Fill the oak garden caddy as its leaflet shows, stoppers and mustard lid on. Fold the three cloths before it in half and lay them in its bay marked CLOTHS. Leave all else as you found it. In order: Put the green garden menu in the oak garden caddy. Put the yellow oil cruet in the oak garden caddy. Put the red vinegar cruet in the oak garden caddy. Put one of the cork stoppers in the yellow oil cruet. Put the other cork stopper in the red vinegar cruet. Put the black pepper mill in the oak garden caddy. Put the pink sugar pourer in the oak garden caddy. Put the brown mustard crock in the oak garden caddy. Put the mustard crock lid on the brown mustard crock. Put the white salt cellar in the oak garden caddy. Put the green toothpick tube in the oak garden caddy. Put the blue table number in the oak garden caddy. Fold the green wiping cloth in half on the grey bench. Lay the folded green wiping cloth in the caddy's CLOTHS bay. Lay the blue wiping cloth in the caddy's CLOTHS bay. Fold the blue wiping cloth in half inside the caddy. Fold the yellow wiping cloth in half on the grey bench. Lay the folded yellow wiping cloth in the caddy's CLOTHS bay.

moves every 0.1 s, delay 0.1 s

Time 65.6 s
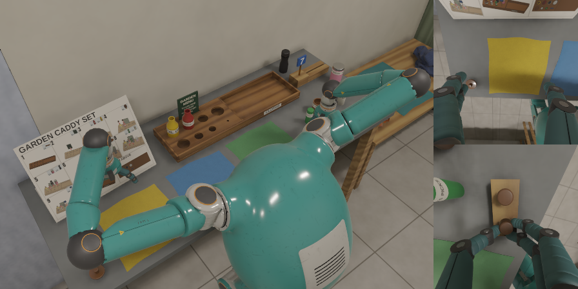C548 R607801540500600500580500440010t500484644i512517646m488505644e654702499 L419761440500600500581500559126t500575645i512426647m488426647e425714366

Ri500481492m500490495
Rm500491496
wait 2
Rt500510496i500490496m500496498
Rt500501500i500499500m500500499
Rt500498500i500501500m500502500
Rt500497500i500502500m500503500
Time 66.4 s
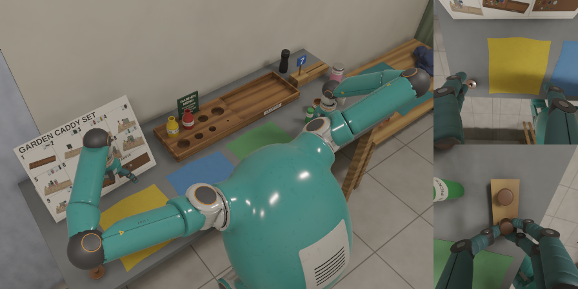C548 R607801540500600500580500440011t500483645i512518646m488505644e654702499 L419761440500600500581500559126t500575645i512426647m488426647e425714366

Rt500497500i500503500m500504501
Rt500493500i500506500m500513501
Rt500494501i500506500m500518502
Rt500497501i500503500m500516502
Rt500499501m500508501
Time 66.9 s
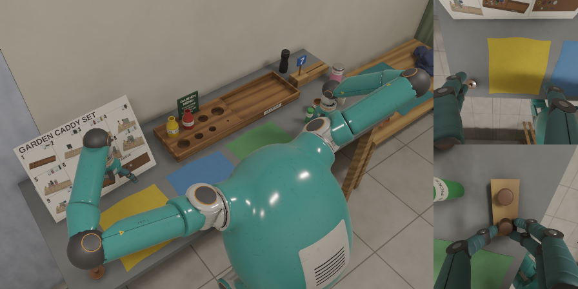C548 R607801540500600500580500440028t500476645i512524647m488519646e654702499 L419761440500600500581500559126t500575645i512426647m488426647e425714366

Ri500499500
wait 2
R500500501
R501500502
R501500502
R502500502
